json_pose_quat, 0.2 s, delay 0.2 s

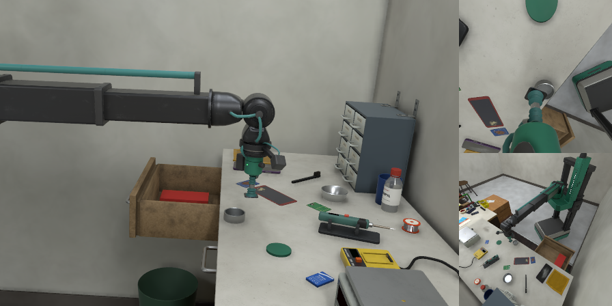R 802 454 822, 1 0 -100, -28 -96 0, 0. Camera 1242 -404 1207, -49 83 -29, 85 52 7
{"arm": {"position": [0.802, 0.454, 0.822], "rotation": [0.001, -0.990, 0.140, -0.002], "gripper": 0.000}}

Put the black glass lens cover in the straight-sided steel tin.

{"arm": {"position": [0.767, 0.451, 0.821], "rotation": [0.001, -0.990, 0.140, -0.001]}}
